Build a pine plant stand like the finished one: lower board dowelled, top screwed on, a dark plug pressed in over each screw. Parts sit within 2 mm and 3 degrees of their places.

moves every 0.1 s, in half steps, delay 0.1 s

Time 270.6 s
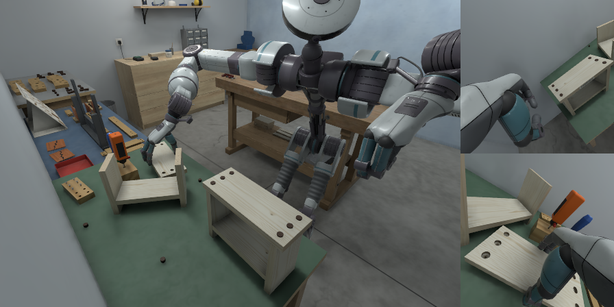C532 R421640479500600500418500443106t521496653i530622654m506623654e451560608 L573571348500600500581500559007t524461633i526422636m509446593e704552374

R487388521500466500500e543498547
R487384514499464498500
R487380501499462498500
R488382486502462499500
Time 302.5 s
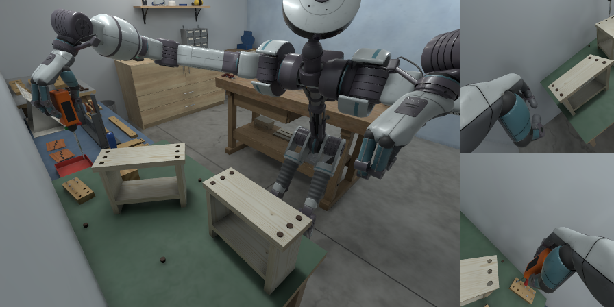C532 R372562426500600502450501414036t522531653i530588654m506588654e425543546 L573571348500600500581500559007t524461633i526422636m509446593e704551374

R581430468499478498500e502474478
R578440467499480498500
R564476475502484499500
R546496481500488500500
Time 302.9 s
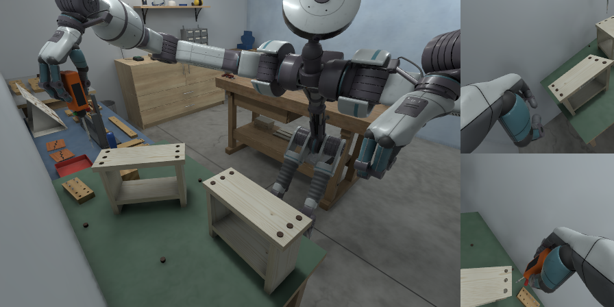C532 R390549419500600501465501406036t522531653i530588654m506588654e425539542 L573571348500600500581500559007t524461633i526422636m509446593e704551374

R526526490
R511538496499496498500t501522494
R503534501
R500522500
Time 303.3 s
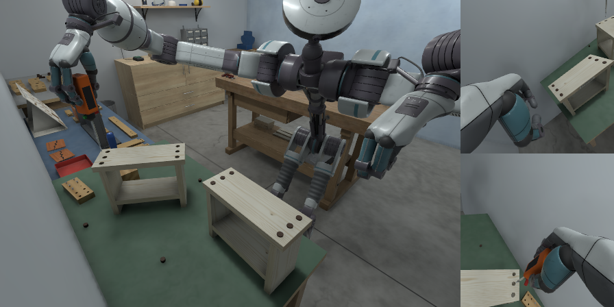C532 R394555417500600501468501405036t522531653i530588654m506588654e425542543 L573571348500600500581500559007t524461633i526422636m509446593e704551374

R500510500
hold
hold
hold
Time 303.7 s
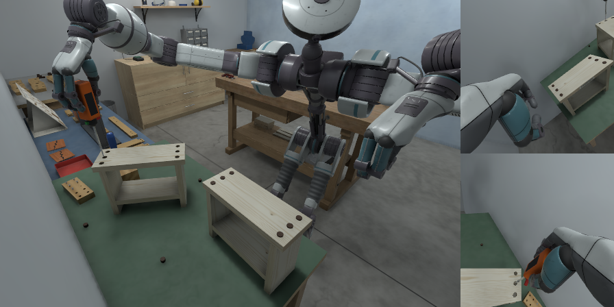C532 R394557417500600501468501405036t522531653i530588654m506588654e425543543 L573571348500600500581500559007t524461633i526422636m509446593e704551374

hold
hold
R501500502
R503502501503500501500
R503506501
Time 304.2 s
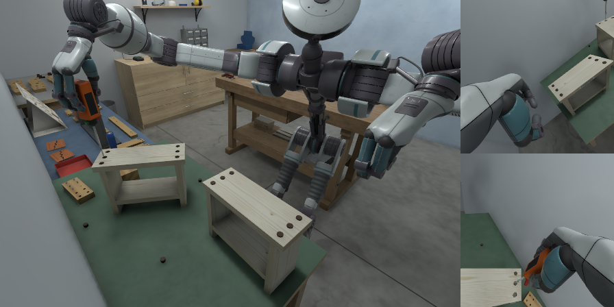C532 R393557417500600501468501405036t522531653i530588654m506588654e425543543 L573571348500600500581500559007t524461633i526422636m509446593e704551374

R503508498
R502512499
R501514502
R501514502
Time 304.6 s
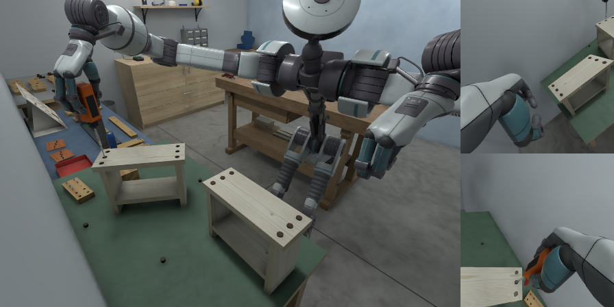C532 R394560417500600502468502405036t522531653i530588654m506588654e424544544 L573571348500600500581500559007t524461633i526422636m509446593e704551374

R500512500e501500506
R502508499e500496500
R502506499e500498500
hold
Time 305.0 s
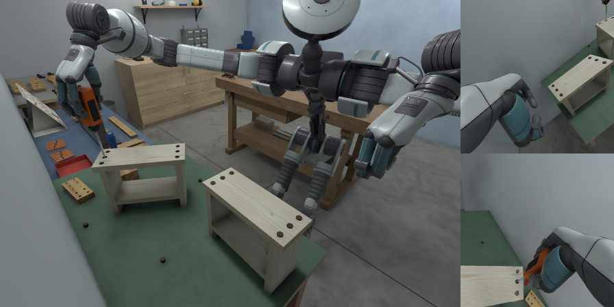C532 R394562417500600503468502405036t522531653i530588654m506588654e425544544 L573571348500600500581500559007t524461633i526422636m509446593e704551374

hold
hold
hold
hold
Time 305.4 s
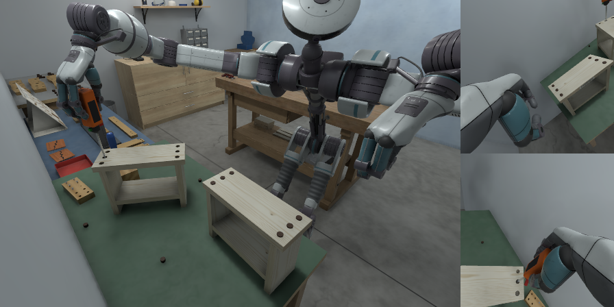C532 R394562417500600502468502405036t522531653i530588654m506588654e425544544 L573571348500600500581500559007t524461633i526422636m509446593e704551374

hold
hold
R501500502
R499500503
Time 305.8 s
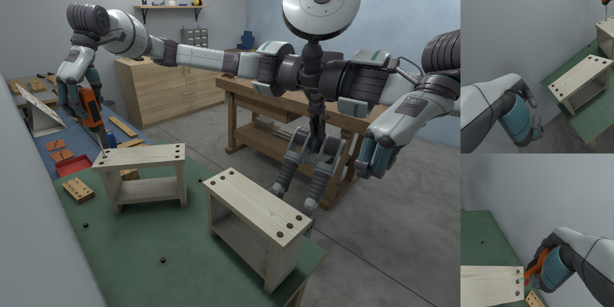C532 R394562417500600502468502405036t522531653i530588654m506588654e425544544 L573571348500600500581500559007t524461633i526422636m509446593e704551374

R499500503
R498500501
R501502502
R501502502
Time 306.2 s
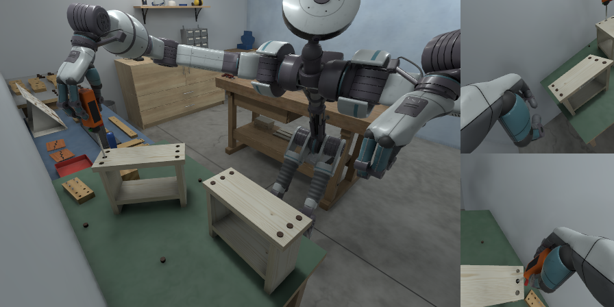C532 R394563417500600502468502405036t522531653i530588654m506588654e425545545 L573571348500600500581500559007t524461633i526422636m509446593e704551374

R499504503t500522494m500492498
R497506502499500498500
R498506504
R499508503
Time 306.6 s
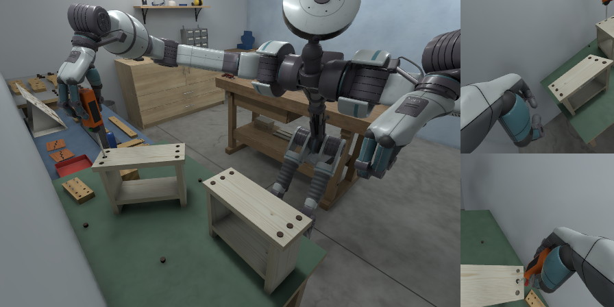C532 R394563418500600502468502405036t521531653i530588654m506588654e425545545 L573571348500600500581500559007t524461633i526422636m509446593e704551374

R499510503
hold
R498514501
R497516499
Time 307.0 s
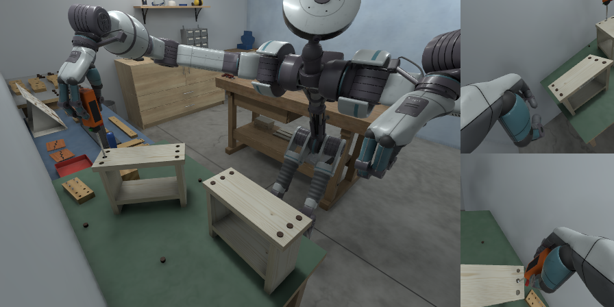C532 R394563418500600501468501405036t520531653i530588654m506588654e425545546 L573571348500600500581500559007t524461633i526422636m509446593e704551374

R496518500
hold
R497520499
R497520499
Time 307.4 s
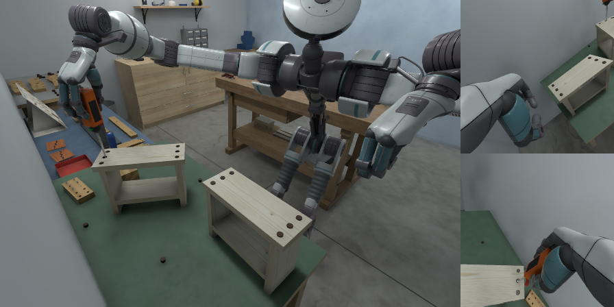C532 R394563418500600501468501405036t519531653i530588654m506588654e425545546 L573571349500600500581500559007t524461633i526422636m509446593e704551374

Rt504522494
hold
R497522502
hold
